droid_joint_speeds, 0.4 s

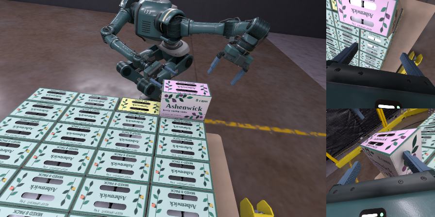R joints 69 -23 -102 72 -8 5 -87, 237 403 601, -23 96 -15, 95 20 -22, 110. L joints 77 125 -65 83 115 -98 -169, 162 656 723, 30 -17 -94, -67 66 -33, 110. Torso joints 16. Camera 789 952 1072, -53 -53 -66, -76 65 9

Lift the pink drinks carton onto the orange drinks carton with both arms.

[0.06, 0.15, 0.02, 0.15, 0.00, 0.01, 0.02, 0.00, 0.00, 0.00, 0.00, 0.00, 0.00, 0.00, 0.00, 0.00, 0.000]
